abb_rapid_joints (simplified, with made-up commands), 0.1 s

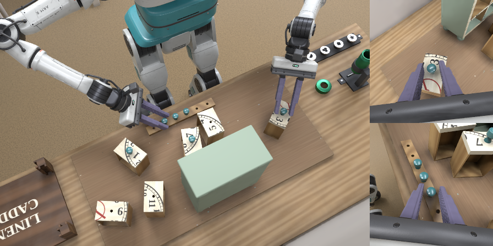R joints 31 84 -61 124 -84 28 -38, 389 -215 44, 34 62 -71, 87 -49 0, 35. L joints 46 44 -46 112 -128 67 17, 565 131 131, 56 -40 -72, -57 -82 0, 35. Torso joints 355. Base. Camera 888 -368 1147, -38 18 -91, 44 90 -1
T_ROB_R: MoveAbsJ [30.7,84.1,-60.5,123.9,-84.3,28.4,-38.2], v10, fine, tool0;
T_ROB_R: g_MoveTo 34.6;
T_ROB_L: MoveAbsJ [46.3,44.2,-46.4,112.0,-127.6,67.1,17.4], v10, fine, tool0;
T_ROB_L: g_MoveTo 34.6;
Set_torso [355.4];
Set_base [0.0,0.0,0.0];

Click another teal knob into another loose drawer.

T_ROB_R: MoveAbsJ [30.7,84.0,-60.4,123.5,-82.8,28.8,-40.0], v20, fine, tool0;
T_ROB_R: g_MoveTo 0.0;
T_ROB_L: MoveAbsJ [46.4,44.2,-46.4,112.0,-127.5,67.1,17.4], v10, fine, tool0;
Set_base [0.1,0.0,0.0];
